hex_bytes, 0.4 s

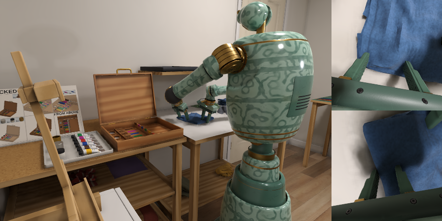R 266 379 1327, -15 97 18, -62 -24 74, 34. L 124 373 1383, 33 88 33, 64 4 -76, 70. Base. Camera 397, 0 23 97, 100 0 0

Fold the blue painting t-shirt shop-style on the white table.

80983A81D7F580A7FBBBF8008008008008008005CB800800800
